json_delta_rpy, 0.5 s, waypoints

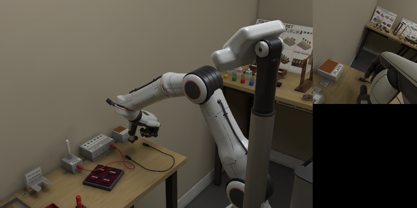R 706 -68 59, 23 3 -97, 10 -100 -1, 11, tips 24 43 155, 25 90 157, 9 61 105, -14 57 94, -30 55 85. Camera -497 836 1006, 68 -57 -46, -66 -75 -3

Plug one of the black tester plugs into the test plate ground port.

{"arm": {"position": {"x": 0.2, "y": -41.8, "z": -40.4}, "rotation": {"roll": -0.1, "pitch": -1.0, "yaw": 0.0}, "thumb": {"thumb_x": 0.1, "thumb_y": 0.1, "thumb_z": 0.0}, "index": {"index_x": 0.0, "index_y": 0.4, "index_z": -0.8}, "middle": {"middle_x": -0.1, "middle_y": 0.2, "middle_z": 0.3}, "little": {"little_x": -0.3, "little_y": -0.1, "little_z": 0.2}}}
